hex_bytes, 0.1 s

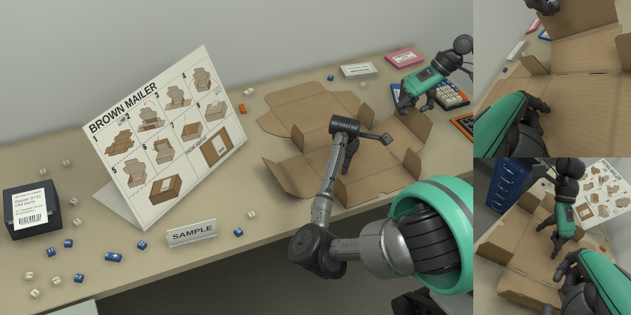R 475 978 1156, 0 100 -1, -97 0 -26, 20, tips 17 21 107, 17 69 108, 6 43 74, -10 40 66, -21 39 60. L 305 1074 1087, 0 100 0, -33 0 -94, 64, tips 15 7 124, 15 -100 125, 6 -43 74, -10 -40 66, -21 -39 60. Base. Camera 1089, 0 70 71, 100 0 0

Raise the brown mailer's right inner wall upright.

8037F7802800800800C938008008008008008008008008008008008008008008008008008008008008007C57ED8257FB7F980D800800800800800800800800800800800800800
